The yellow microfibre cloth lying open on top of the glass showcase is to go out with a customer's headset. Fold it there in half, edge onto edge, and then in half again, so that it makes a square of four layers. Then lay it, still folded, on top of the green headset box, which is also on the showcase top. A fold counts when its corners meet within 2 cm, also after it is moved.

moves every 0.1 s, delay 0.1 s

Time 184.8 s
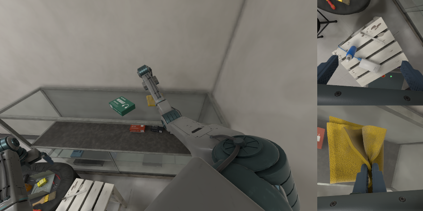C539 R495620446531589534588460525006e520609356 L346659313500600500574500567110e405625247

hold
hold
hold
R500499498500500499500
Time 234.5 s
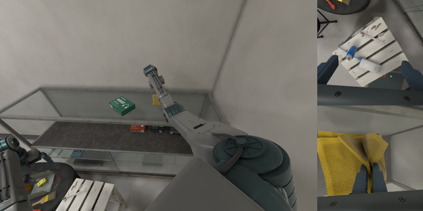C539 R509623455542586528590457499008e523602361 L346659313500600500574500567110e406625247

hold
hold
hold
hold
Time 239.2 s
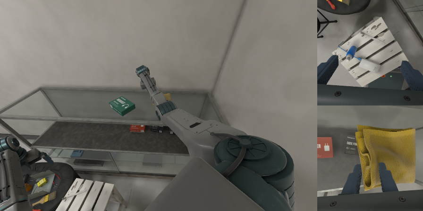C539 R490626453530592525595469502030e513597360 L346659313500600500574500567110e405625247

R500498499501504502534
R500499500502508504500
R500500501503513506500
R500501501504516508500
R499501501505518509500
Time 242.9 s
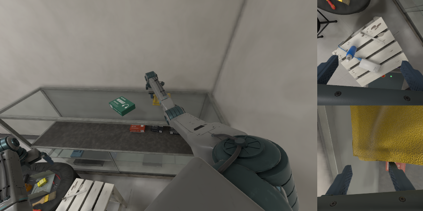C539 R488638463499592539501539408064e525605359 L346659313500600500574500567110e405625247

R502506507
R500501509
R500499510
R500498511
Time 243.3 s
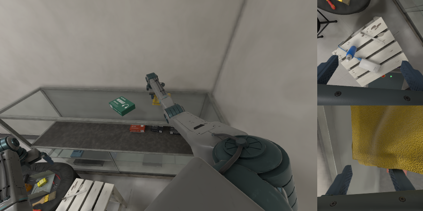C539 R488641466499592539501539408064e523601361 L346659313500600500574500567110e405625247

R500498510
R500498506
R500497502
hold
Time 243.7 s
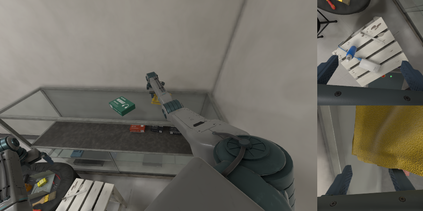C539 R488641469499592539501539408064e521597363 L346659313500600500574500567110e405625247

hold
hold
hold
R501496498502503500500
R503493498503506500500
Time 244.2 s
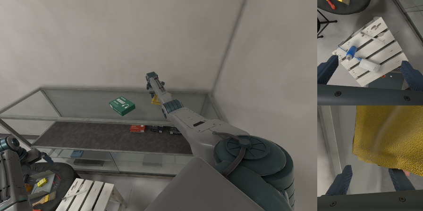C539 R488640469500592539501539408064e521597363 L346659313500600500574500567110e405625247

R506493497503509500500
R508495498503510500500
R508497501503508499500
R506497505503506500500
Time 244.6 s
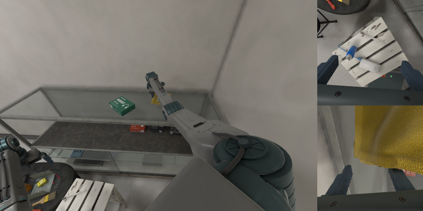C539 R490639469504591542492542410064e522599362 L346659313500600500574500567110e405625247

R504496508
R502496508
R501496505
hold
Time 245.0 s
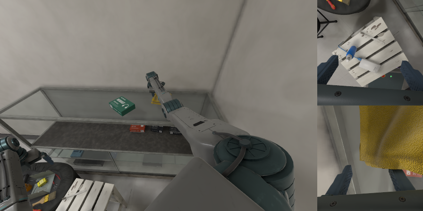C539 R491639472505590543489544411064e521596363 L346659313500600500574500567110e405625247

hold
hold
R501495499502500499500
R501492501503500499500
R501490502503500499500
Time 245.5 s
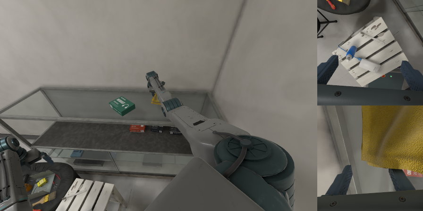C539 R491638473505590544489544411064e521595364 L346659313500600500574500567110e405625247

R501489502503500499500
R501488503503500500500
R501489504503500500500
hold
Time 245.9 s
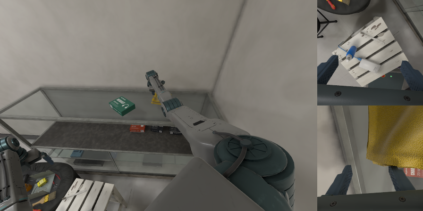C539 R492635475506588547489548413064e521594364 L346659313500600500574500567110e405625247

R500495500
hold
hold
hold
hold
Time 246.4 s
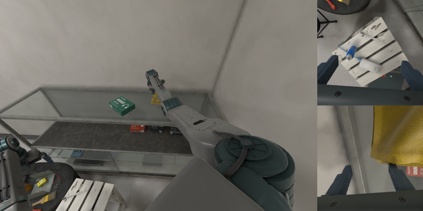C539 R492634476506587548489549413064e520593364 L346659313500600500574500567110e405625247

hold
hold
R501497497
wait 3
R500496501502500500500
R500495504504500499500
R501494507506500499500
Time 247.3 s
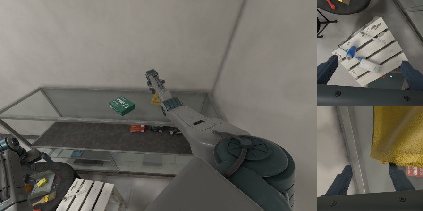C539 R492634476506587549489549414064e520593364 L346659313500600500574500567110e405625247

R501494507506500499500
hold
hold
R501497499501500500500
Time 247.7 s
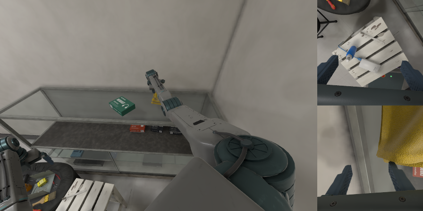C539 R492633479507584554490554417064e520593364 L346659313500600500574500567110e405625247

hold
R500498498
hold
R501496498
R502493500502500500500
R504490501
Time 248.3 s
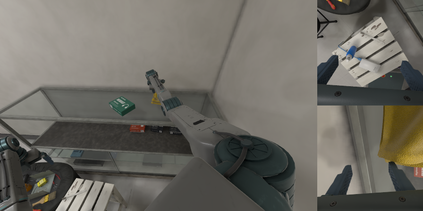C539 R492632479507583555490555417064e520593364 L346659313500600500574500567110e405625247

R504489503503500500500
R504490503
R502493501502500500500
hold
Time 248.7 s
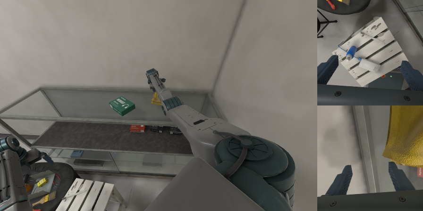C539 R493630481507582557490557418064e521593364 L346659313500600500574500567110e405625247

hold
hold
hold
R493499494499500500460
R486501489497500500500
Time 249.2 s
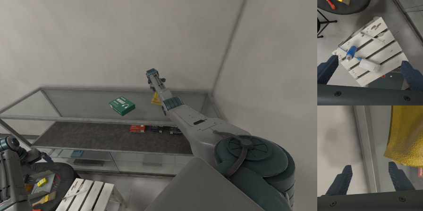C539 R493630481507582557490557419064e521593364 L346659313500600500574500567110e405625247

R481508481494500501500
R481516475490500501500
R487524474488500502500
R495527477489500502500
